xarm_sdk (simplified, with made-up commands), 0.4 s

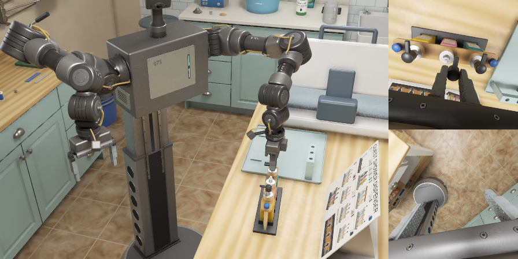R 418 -477 408, 0 0 -100, 0 -100 0, 110. L 547 148 204, 2 1 -100, -58 82 0, 21. Base. Camera 1488 -884 1230, -69 50 -53, 60 80 -3
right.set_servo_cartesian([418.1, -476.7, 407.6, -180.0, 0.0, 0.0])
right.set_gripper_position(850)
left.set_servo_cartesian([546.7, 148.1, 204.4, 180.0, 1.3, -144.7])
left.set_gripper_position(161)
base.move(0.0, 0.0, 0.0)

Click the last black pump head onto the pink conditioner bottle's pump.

right.set_servo_cartesian([417.8, -476.3, 407.8, -180.0, 0.0, 0.0])
left.set_servo_cartesian([554.4, 134.5, 187.8, 180.2, 0.2, -144.7])
left.set_gripper_position(79)
base.move(0.0, 0.1, 0.0)
